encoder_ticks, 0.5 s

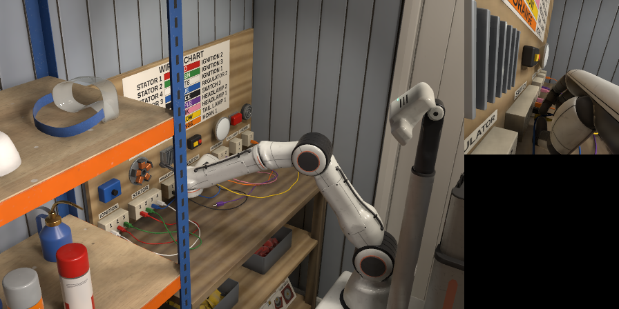R joints -14 29 90 -100 90 119, 755 -83 53, 47 -42 -78, -10 -90 43, 0, tips 23 53 155, 26 79 158, 9 64 89, -14 61 80, -31 59 73. Torso joints 277. Base. Camera -291 1284 1011, 50 -74 -45, -83 -56 1
1888,2383,3067,909,3068,3403,0,23,53,155,26,79,158,9,64,89,-14,61,80,-31,59,73,277,0,0,2048

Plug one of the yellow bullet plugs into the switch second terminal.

1890,2393,3052,910,3068,3398,0,27,74,143,30,58,144,9,64,90,-14,61,80,-30,59,73,276,0,0,2048
